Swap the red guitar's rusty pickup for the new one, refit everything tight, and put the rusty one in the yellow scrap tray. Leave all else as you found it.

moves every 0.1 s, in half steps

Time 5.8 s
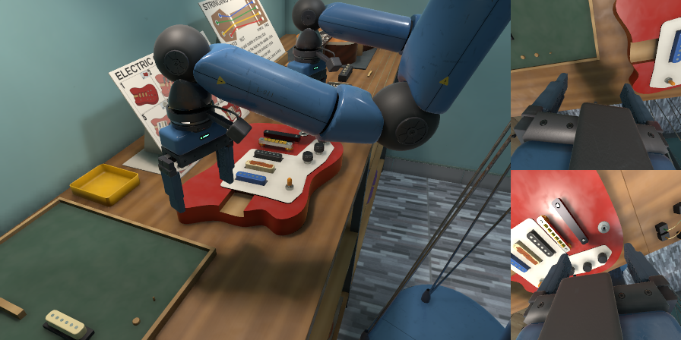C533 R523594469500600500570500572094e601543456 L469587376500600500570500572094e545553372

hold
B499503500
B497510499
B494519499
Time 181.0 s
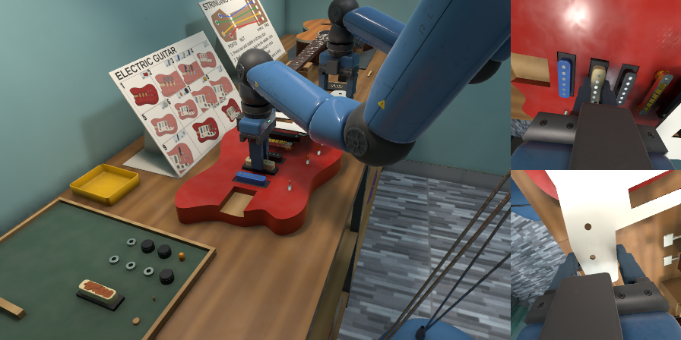C533 R546598494500600500418500557069e604555440 L492612435500600500540500592019e536556368

L501504497
hold
hold
L500506500
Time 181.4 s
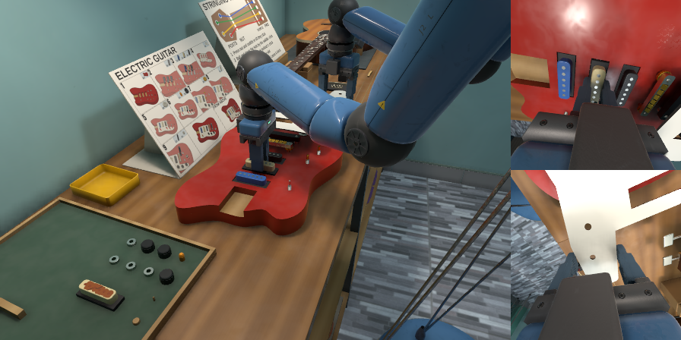C533 R546598494500600500418500557069e604555440 L492612434500600500540500592019e536556368

L500512500
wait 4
L500502500500500500515
L500502500500500500511
hold
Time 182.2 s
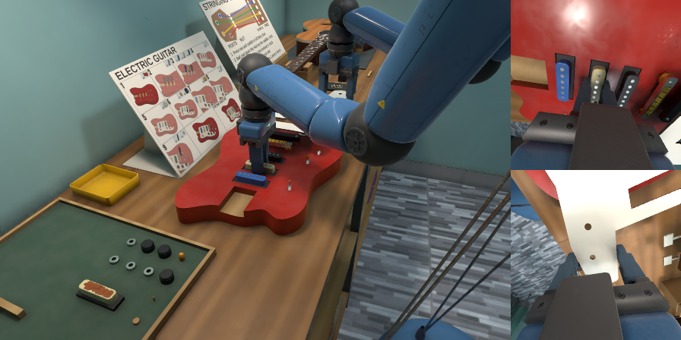C533 R547598494500600500418500557069e604555440 L492614435500600500540500592019e536556368

hold
hold
hold
hold
hold
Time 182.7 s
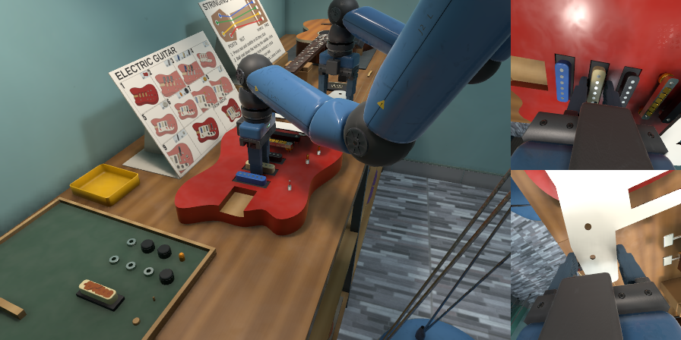C533 R546598494500600500418500557069e604555440 L492614435500600500540500592030e536556368

L502486499
L502474499
L500468500
L494466496500500500497
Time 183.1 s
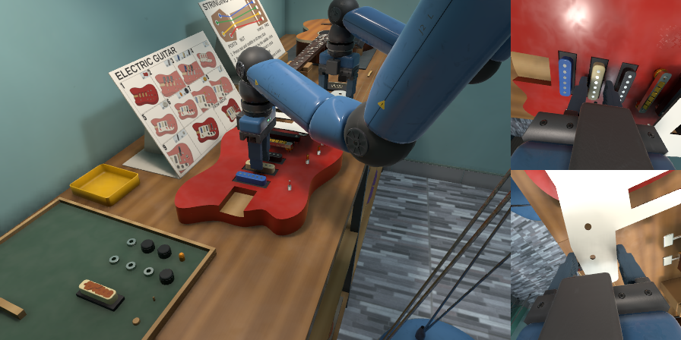C533 R546598494500600500418500557069e604555440 L492609435500600500540500592030e536556368

L473468476
R498498494 L448472452
R490498476 L423480432
R480498452 L407490421
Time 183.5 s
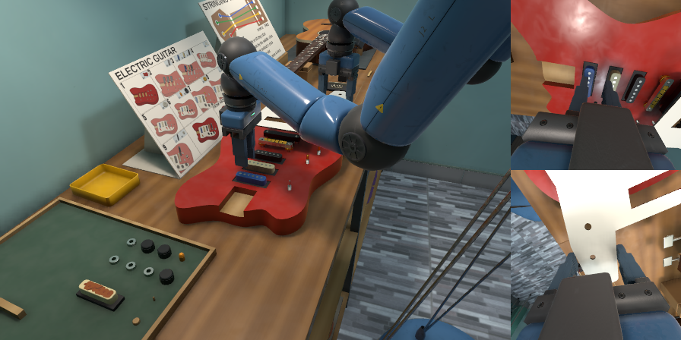C533 R546598492499600500418500557069e604555439 L482603425500600500540500592027e533556365

R471500434 L403496417
R469500424 L404498414
R467498420 L404500414
R467498420 L405500416
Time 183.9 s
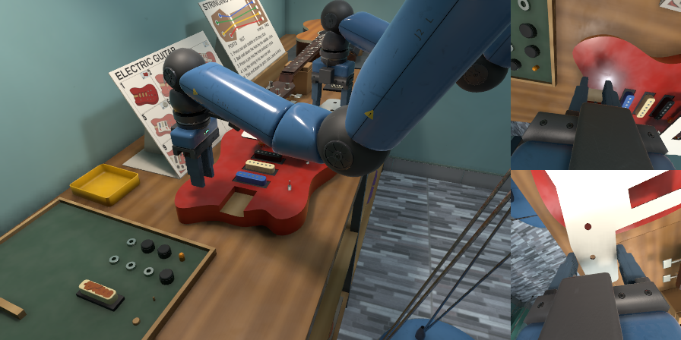C533 R540598478500600501418499557069e604557433 L463603409501600501540499592027e524555361

R467500420 L403498417
R466502421 L403500417
R466506421 L403506417
R469512424 L404514418
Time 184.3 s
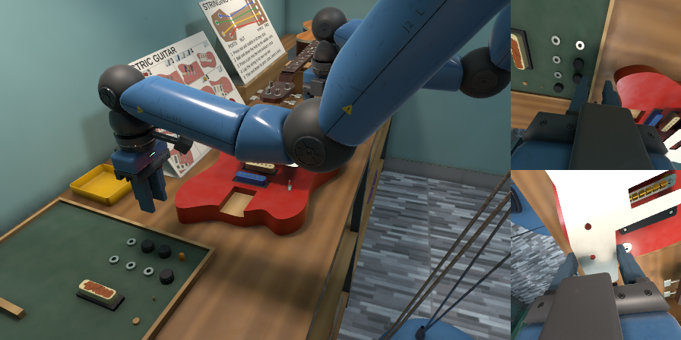C533 R531599458500600501418499557069e603558427 L439604388501600500540499592027e512550357

R477522444 L413530425499498503500
R488528470 L426546435
R495518489 L454550461
R499506498 L481542484
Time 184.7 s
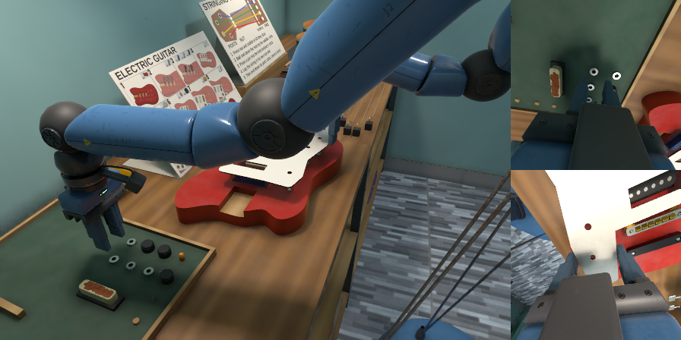C533 R528604450500600500418500557069e603558424 L423613374501600500539500592027e499542354

L495526498
hold
R502498499
hold
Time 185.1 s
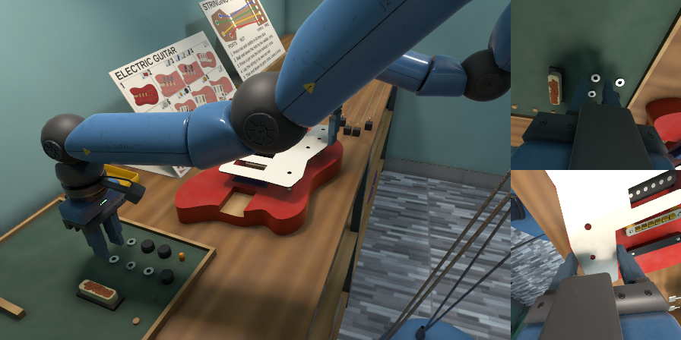C533 R528604450500600500418500557069e603558424 L422616374500600500539500592027e498541354

hold
hold
R501506502
R501514502
